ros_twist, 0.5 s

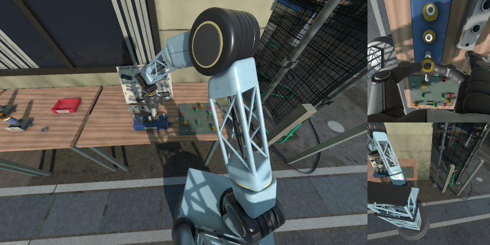R 500 532 959, -1 -1 -100, 96 29 -1, 27, tips 0 -28 159, 30 94 176, 0 22 160, -30 98 176. Base. Camera 10 221 1626, 56 13 -82, 23 -97 0

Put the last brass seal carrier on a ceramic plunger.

twist: {linear: {x: -0.002, y: 0.004, z: -0.023}, angular: {x: 0.00, y: 0.00, z: 0.00}}
gripper: {position: 0.012}
thumb: {thumb_x: 0.000, thumb_y: 0.000, thumb_z: 0.000}
index: {index_x: 0.000, index_y: 0.000, index_z: 0.000}
middle: {middle_x: 0.000, middle_y: 0.000, middle_z: 0.000}
ring: {ring_x: 0.000, ring_y: 0.000, ring_z: 0.000}
cmd_vel: {linear: {x: 0.000, y: 0.000}, angular: {z: 0.000}}
